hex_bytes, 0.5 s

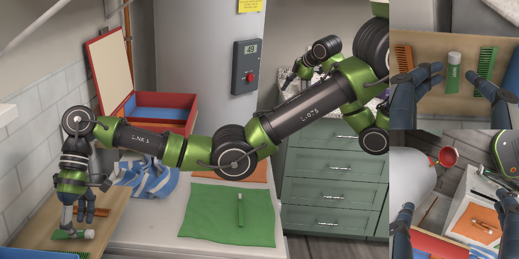R 388 435 1247, -16 98 13, 31 18 -93, 126, tips 0 -75 146, 12 74 147, -12 74 147. L -262 537 623, -1 100 0, -14 0 -99, 35, tips 0 27 146, 12 -25 147, -12 -26 147. Base. Camera 628, 0 42 91, 100 -1 0

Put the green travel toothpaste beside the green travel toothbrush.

8008008008008008000008008008008008008008008008007F48008C3805824801B8E800800800800800800800800800800800800
